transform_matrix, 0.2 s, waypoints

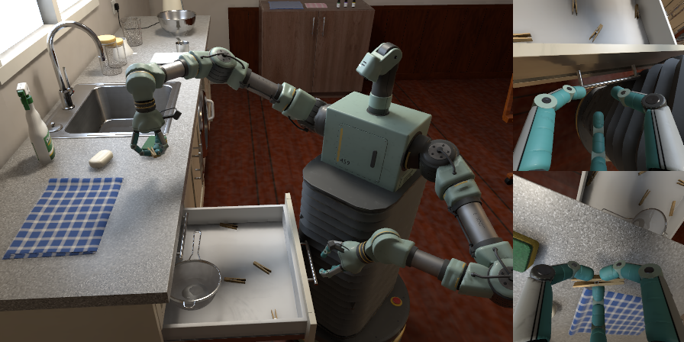R 533 -479 380, 5 10 -99, 82 56 9, 14, tips 0 -16 130, 12 4 129, -14 8 131. L 320 60 99, 6 -66 -75, -41 -70 58, 44, tips 0 30 147, 26 -15 147, -26 -15 146. Camera 1093 447 1039, -61 -54 -57, -66 75 0
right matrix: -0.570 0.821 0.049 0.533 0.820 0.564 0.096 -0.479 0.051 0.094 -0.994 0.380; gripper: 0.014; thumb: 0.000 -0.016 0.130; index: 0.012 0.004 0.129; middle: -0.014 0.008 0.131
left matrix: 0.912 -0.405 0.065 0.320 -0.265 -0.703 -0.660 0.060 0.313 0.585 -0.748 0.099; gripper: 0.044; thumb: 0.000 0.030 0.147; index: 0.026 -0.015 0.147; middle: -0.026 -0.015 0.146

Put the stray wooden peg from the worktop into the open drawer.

right matrix: -0.671 0.737 0.087 0.463 0.730 0.635 0.251 -0.468 0.130 0.232 -0.964 0.398; gripper: 0.000; thumb: 0.000 -0.013 0.128; index: 0.006 0.005 0.126; middle: -0.003 0.002 0.125
left matrix: 0.912 -0.404 0.065 0.320 -0.265 -0.703 -0.660 0.060 0.313 0.585 -0.749 0.098; thumb: 0.000 0.029 0.146; middle: -0.027 -0.016 0.146
